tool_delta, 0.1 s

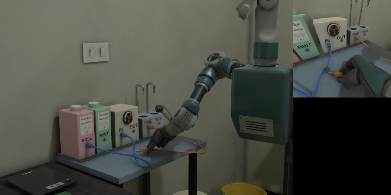R 3 485 1475, -60 79 -9, -10 3 99, 3, tips 15 34 125, 16 61 126, 6 45 63, -10 41 57, -21 41 51. Base. Camera 511, 0 18 98, 100 1 0

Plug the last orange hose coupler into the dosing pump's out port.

R495516482493501517497t501521493i503479492m500500499r500500500l500500499 B500500500
